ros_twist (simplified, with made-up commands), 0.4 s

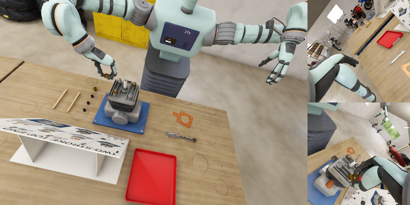R 500 -263 277, 0 1 -100, 0 100 1, 15, tips 13 24 105, 20 53 105, 5 51 105. L 391 328 397, 0 0 -100, -100 0 0, 81, tips 13 10 103, 18 -89 104, 3 -90 105. Base. Camera 868 -106 665, -60 8 -79, -14 97 20

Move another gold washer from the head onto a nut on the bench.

right_twist: {linear: {x: -0.030, y: -0.228, z: -0.093}, angular: {x: -0.01, y: 0.00, z: 0.00}}
right_gripper: {position: 0.000}
right_thumb: {thumb_x: 0.001, thumb_y: 0.003, thumb_z: -0.001}
right_index: {index_x: -0.001, index_y: -0.002, index_z: 0.000}
right_middle: {middle_x: 0.000, middle_y: 0.000, middle_z: 0.000}
left_twist: {linear: {x: 0.000, y: 0.000, z: 0.000}, angular: {x: 0.00, y: 0.00, z: 0.00}}
left_gripper: {position: 0.081}
left_thumb: {thumb_x: 0.000, thumb_y: 0.000, thumb_z: 0.000}
left_index: {index_x: 0.000, index_y: 0.000, index_z: 0.000}
left_middle: {middle_x: 0.000, middle_y: 0.000, middle_z: 0.000}
cmd_vel: {linear: {x: 0.000, y: 0.000}, angular: {z: 0.000}}
